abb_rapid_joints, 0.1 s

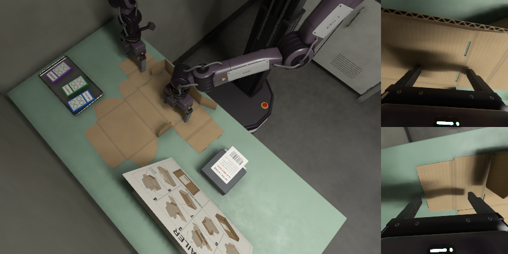R joints 59 51 -95 80 -47 -17 118, 493 -291 30, 18 3 -98, 7 100 5, 110. L joints 23 -2 -37 62 -20 -72 55, 521 -2 16, 18 0 -98, -1 100 0, 109. Torso joints 867. Base. Camera 760 314 902, -24 -24 -94, -72 70 1
T_ROB_R: MoveAbsJ [58.8,50.6,-95.0,80.4,-47.2,-16.8,118.0], vmax, fine, tool0;
T_ROB_R: g_MoveTo 110.0;
T_ROB_L: MoveAbsJ [22.9,-1.6,-36.7,61.8,-19.5,-71.7,55.2], vmax, fine, tool0;
T_ROB_L: g_MoveTo 109.2;
Set_torso [867.3];
Set_base [0.0,0.0,0.0];

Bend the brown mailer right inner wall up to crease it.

T_ROB_R: MoveAbsJ [60.7,50.1,-97.6,80.3,-46.5,-15.8,118.9], vmax, fine, tool0;
T_ROB_L: MoveAbsJ [23.7,-1.9,-38.6,58.2,-18.5,-70.0,55.0], vmax, fine, tool0;
T_ROB_L: g_MoveTo 110.0;
Set_torso [865.5];
Set_base [0.0,-0.1,0.0];
